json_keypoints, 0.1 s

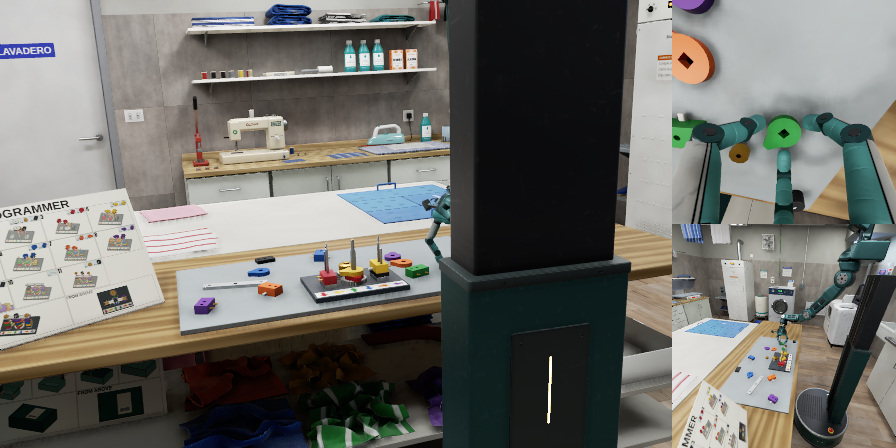R 493 -134 31, 0 0 -100, -10 -100 0, 50, tips 0 -34 152, 29 17 153, -29 17 153. Base. Camera -853 415 473, 96 -18 -23, -20 -98 -5
{"arm": {"points": [492.9, -133.9, 150.7, 496.1, -99.3, 30.6, 489.4, -169.3, 30.8], "thumb": [0.0, -33.5, 152.4], "index": [29.1, 16.8, 152.8], "middle": [-28.9, 16.7, 152.7]}, "base": [0.0, 0.0, 0.000]}

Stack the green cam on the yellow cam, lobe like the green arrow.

{"arm": {"points": [492.7, -133.9, 146.6, 495.7, -104.1, 26.5, 489.9, -164.6, 26.7], "thumb": [0.0, -28.5, 152.4], "index": [24.1, 13.8, 152.8], "middle": [-23.9, 13.7, 152.7]}}
